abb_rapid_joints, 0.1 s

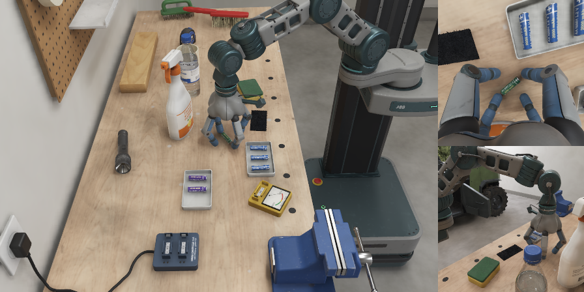R joints 72 -10 41 73 0 65 -2, 330 -579 19, 0 0 -100, 50 -87 0, 63, tips 0 -41 157, 41 0 157, 0 41 158, -41 0 158. Torso joints 561. Camera 1268 -574 826, -74 -2 -67, 0 100 -3
MoveAbsJ [72.5,-10.0,41.1,73.5,-0.4,65.4,-2.2], vmax, fine, tool0;
g_MoveTo 62.9;
Set_thumb [0.0,-41.2,157.4];
Set_index [40.8,0.0,157.4];
Set_middle [0.0,40.7,157.6];
Set_ring [-41.0,0.0,157.7];
Set_torso [561.3];

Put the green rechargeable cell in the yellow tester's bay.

MoveAbsJ [72.5,-9.9,41.4,73.6,-0.3,65.0,-2.3], vmax, fine, tool0;
g_MoveTo 63.4;
Set_thumb [0.0,-41.1,157.4];
Set_index [41.0,0.0,157.5];
Set_middle [0.0,41.1,157.6];
Set_ring [-41.6,0.0,157.7];
